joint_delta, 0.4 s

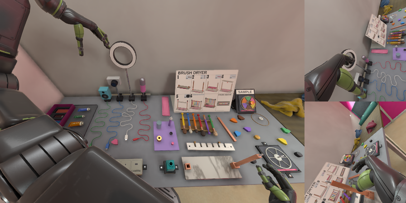R joints -38 52 -5 118 -83 -29 -136, 396 -321 141, 78 62 1, 62 -77 -16, 30, tips 15 25 125, 23 69 125, 6 70 125, -10 40 66, -22 39 59. L joints -18 96 60 89 104 -95 -8, 376 486 475, 1 0 -100, -96 29 -1, 96, tips 15 12 123, 21 -106 124, 4 -106 125, -13 -107 122, -28 -104 102. Torso joints 448. Base. Head 29 46. Camera 88 40 638, 60 34 -72, 49 -87 0

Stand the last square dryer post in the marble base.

R592632582438552762630501t499500500i500501501m500501500r500500499l500500500 B500500500
